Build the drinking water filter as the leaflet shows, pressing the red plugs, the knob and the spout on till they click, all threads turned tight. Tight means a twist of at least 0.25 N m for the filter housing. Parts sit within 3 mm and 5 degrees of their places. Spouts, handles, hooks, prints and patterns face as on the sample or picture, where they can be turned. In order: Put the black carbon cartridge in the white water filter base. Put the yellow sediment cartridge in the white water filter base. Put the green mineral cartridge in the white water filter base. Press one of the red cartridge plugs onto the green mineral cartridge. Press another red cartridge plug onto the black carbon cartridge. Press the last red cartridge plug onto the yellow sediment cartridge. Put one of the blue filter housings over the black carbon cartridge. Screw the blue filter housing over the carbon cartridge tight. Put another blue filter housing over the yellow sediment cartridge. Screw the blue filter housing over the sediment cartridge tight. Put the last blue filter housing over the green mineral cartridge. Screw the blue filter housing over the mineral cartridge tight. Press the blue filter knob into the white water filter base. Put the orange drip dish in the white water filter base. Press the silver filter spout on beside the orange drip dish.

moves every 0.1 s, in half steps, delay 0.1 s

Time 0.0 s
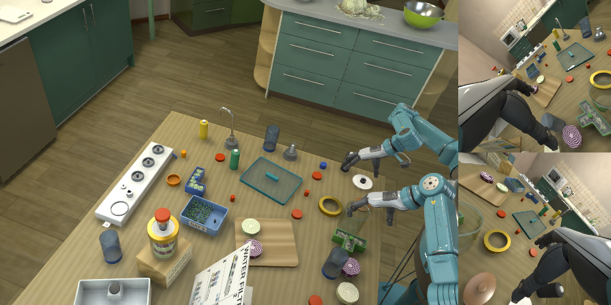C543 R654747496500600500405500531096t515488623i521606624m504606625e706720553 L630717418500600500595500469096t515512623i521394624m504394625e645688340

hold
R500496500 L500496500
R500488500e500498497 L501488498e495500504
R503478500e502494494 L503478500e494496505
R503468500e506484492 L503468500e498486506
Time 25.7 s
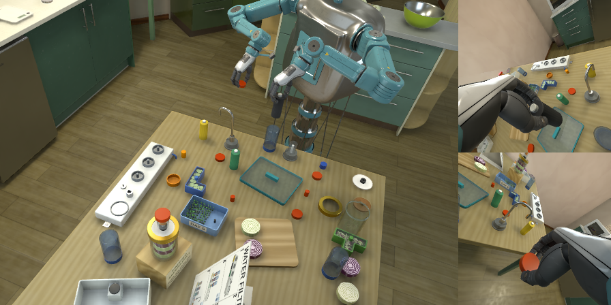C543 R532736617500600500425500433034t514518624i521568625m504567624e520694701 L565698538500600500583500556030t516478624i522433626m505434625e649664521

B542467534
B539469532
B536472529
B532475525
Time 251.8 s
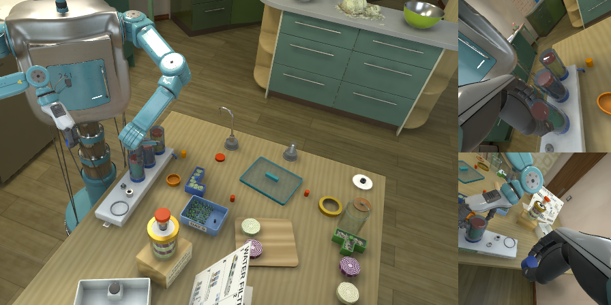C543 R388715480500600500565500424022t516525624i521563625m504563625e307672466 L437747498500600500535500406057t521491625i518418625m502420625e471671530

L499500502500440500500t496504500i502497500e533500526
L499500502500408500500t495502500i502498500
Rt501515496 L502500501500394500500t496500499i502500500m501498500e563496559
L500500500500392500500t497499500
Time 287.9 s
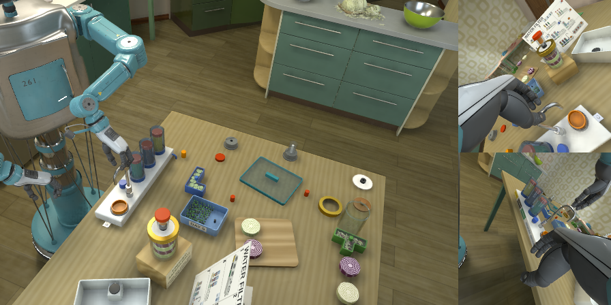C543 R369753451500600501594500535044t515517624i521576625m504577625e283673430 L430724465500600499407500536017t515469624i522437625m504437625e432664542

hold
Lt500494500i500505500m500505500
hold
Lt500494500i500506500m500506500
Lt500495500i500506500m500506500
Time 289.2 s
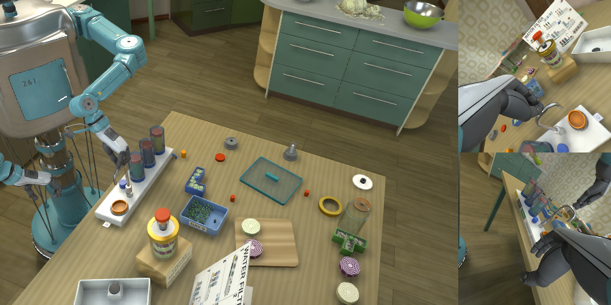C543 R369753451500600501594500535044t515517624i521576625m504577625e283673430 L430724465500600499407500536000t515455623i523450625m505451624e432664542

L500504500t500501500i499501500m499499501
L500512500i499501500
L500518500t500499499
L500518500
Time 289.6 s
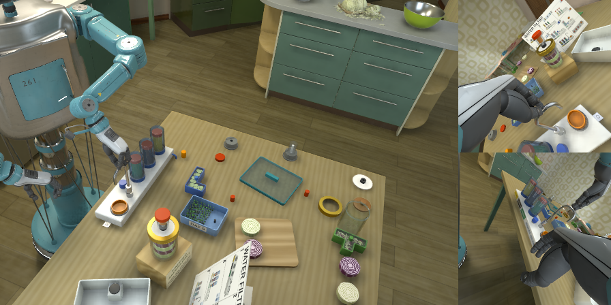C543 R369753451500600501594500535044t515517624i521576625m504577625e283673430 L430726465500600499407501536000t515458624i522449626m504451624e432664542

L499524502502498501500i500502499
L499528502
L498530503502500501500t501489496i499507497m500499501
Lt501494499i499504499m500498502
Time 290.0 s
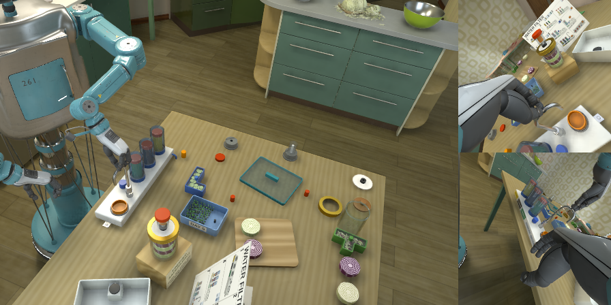C543 R368752451500600500594500535044t515517624i521576625m504577625e283673430 L430727465501600499406501535000t515459623i522450625m504453622e432665542

hold
hold
Lt501494498
L499522504t501496499i499502499m500497503
L499508504t501507500i500490501m500487503
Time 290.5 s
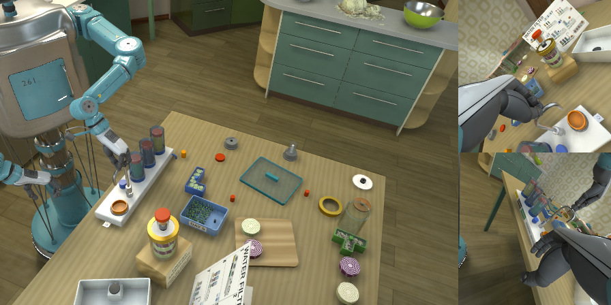C543 R368753451500600501594500535044t515517624i521576625m504577625e283673430 L430727465501600499406501535000t515458624i522449626m504452622e432665542

L499490502t500518501i500481501m500482503
L499470502t500523501i501479500m500478503
L500446500i500485499m500482501e502464501
L499432502t500508500m500490500
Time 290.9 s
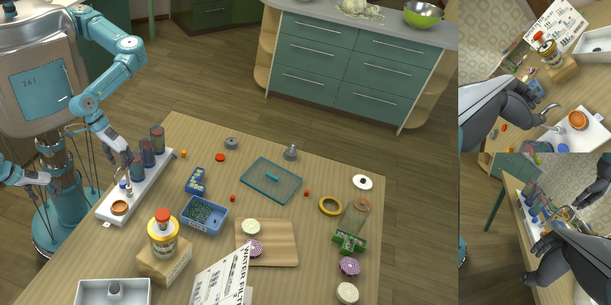C543 R369753451500600501594500535044t515517624i521576625m504577625e283673430 L430721465500600500406500535034t515478625i522428626m504430625e432662542

L500430500
L500440500
L500460500
L500482500
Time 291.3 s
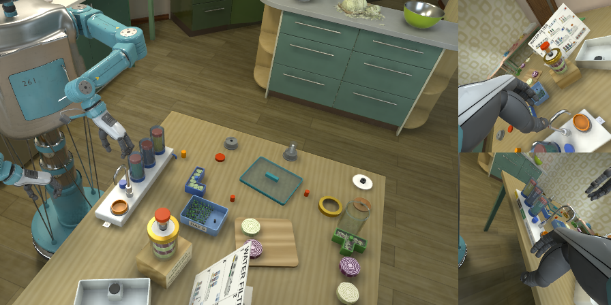C543 R369753451500600501594500535044t515517624i521576625m504577625e283673430 L430708465500600500406500535040t515481625i521426625m504426625e432655543

hold
hold
hold
hold
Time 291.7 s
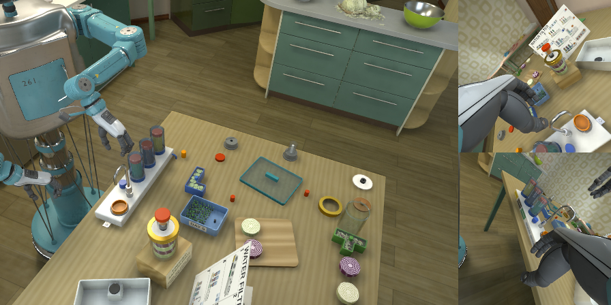C543 R369753451500600501594500535044t515517624i521576625m504577625e283673430 L430708465500600500406500535040t515481625i521426625m504426625e432655543

L500500500
hold
hold
hold
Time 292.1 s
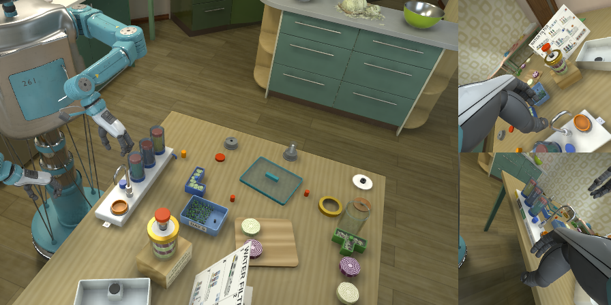C543 R369753451500600501594500535044t515517624i521576625m504577625e283673430 L430708465500600500406500535040t515481625i521426625m504426625e432655543

done
